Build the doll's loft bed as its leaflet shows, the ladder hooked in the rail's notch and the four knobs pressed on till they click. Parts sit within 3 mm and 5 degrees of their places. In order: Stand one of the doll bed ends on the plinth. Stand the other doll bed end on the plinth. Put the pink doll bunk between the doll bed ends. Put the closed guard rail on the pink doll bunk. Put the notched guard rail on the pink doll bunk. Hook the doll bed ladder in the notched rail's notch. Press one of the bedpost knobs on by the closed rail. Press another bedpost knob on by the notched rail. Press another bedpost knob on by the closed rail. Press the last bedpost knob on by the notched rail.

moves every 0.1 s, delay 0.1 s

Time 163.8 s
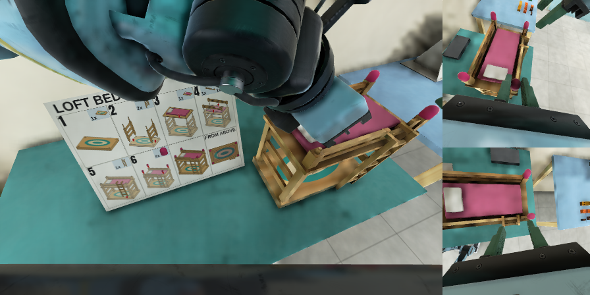C553 R591543307511588546584467543046e642526241 L543550296569568526535501406021e428514294 E500553

L504514498
L500510500
L499506500
hold
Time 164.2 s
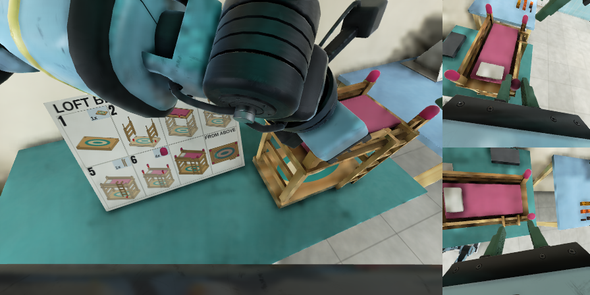C553 R591543307511588545584467543046e642526241 L544555295569568525535500406021e431517295 E500553

hold
L500500500
hold
L500501500
L501505500
L501510501500501501500
L500511501
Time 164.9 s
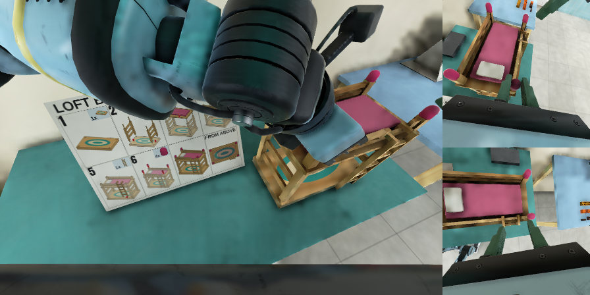C553 R591543307511588546584467543046e642526241 L544556295569568526535500406021e431518296 E500553

L500509500
L500507500
L500505500
hold
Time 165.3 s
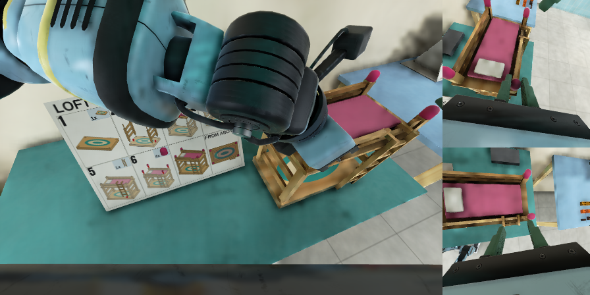C553 R591543307511588546584467543046e642526241 L545560295569568525534500406021e432520296 E500553

hold
hold
L500504500
L500508500
L500508500e500504501
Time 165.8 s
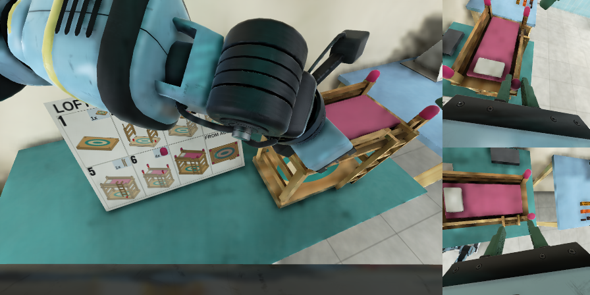C553 R591543307511588546584467543046e642526241 L544562295568569525534500406021e432521297 E500553

L499508500499499500500e501501500
L500509500
L500510500
hold
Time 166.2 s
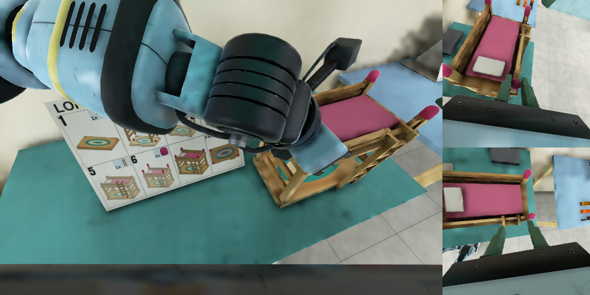C553 R591543307511588546584467543046e642526241 L545562295570567526534500406021e431521297 E500553

hold
L500504500
L500501500499500502523
L500500500
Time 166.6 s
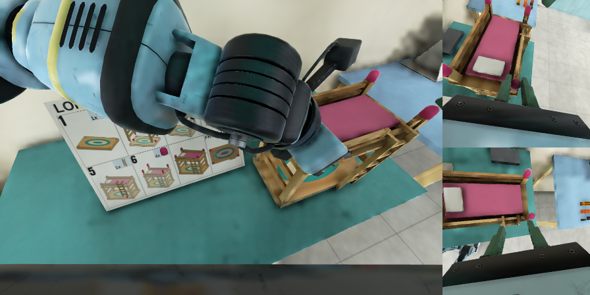C553 R591543307511588546584467543046e642526241 L544562295569568525535500406021e431521297 E500553

hold
L500499500
hold
hold
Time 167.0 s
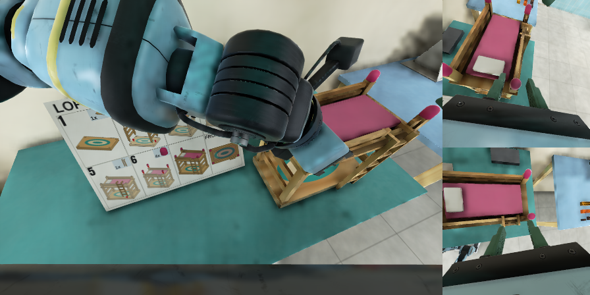C553 R591543307511588546584467543046e642526241 L544562295569568525535500406044e431521296 E500553

hold
L497494499
L494487498
L491480497
L489475496500500500512
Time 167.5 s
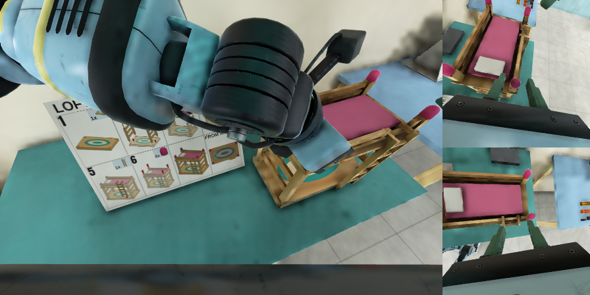C553 R591543307511588546584467543046e642526241 L543559294569568525534500406044e429518295 E500553

L488471495e486482493
L488469495500500500521e487479491
L489469496
L491473497500500500504
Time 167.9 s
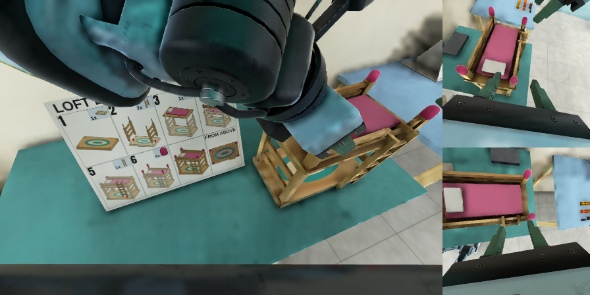C553 R591543307511588546584467543046e642526241 L538548293569568525535500406065e425512293 E500553

L493481498
L496488498
L498493499
L499496500
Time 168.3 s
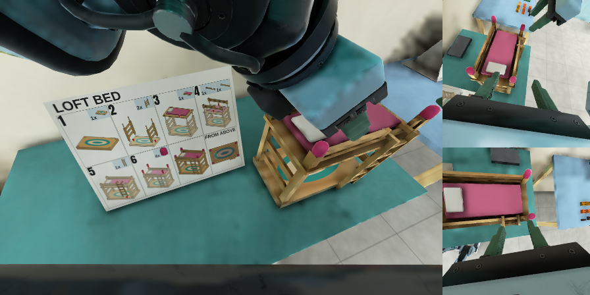C553 R591543307511588546584467543046e642526241 L535538291569568525535500406069e422508291 E500553

hold
hold
L500500500
hold
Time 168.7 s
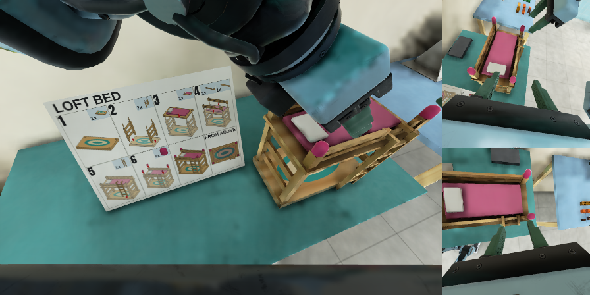C553 R591543307511588546584467543046e642526241 L535538291569568525535500406069e422508291 E500553

hold
hold
hold
hold
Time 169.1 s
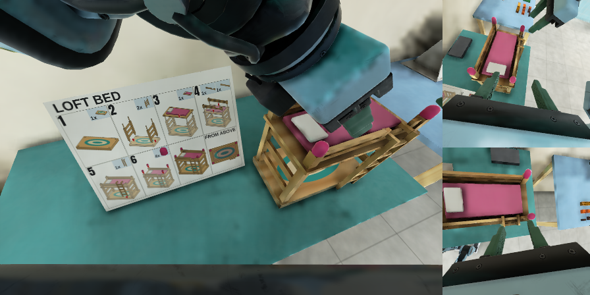C553 R591543307511588546584467543046e642526241 L535538291569568525535500406069e422508291 E500553

hold
hold
hold
hold
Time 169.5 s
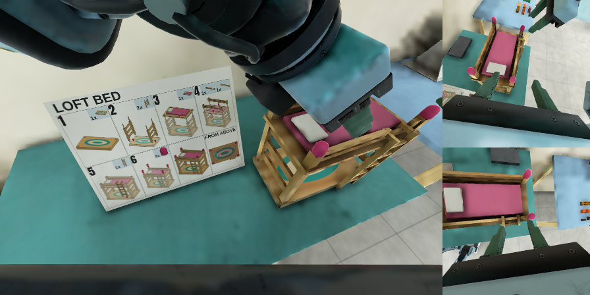C553 R591543307511588546584467543046e642526241 L535538291569568525535500406069e422508291 E500553

done
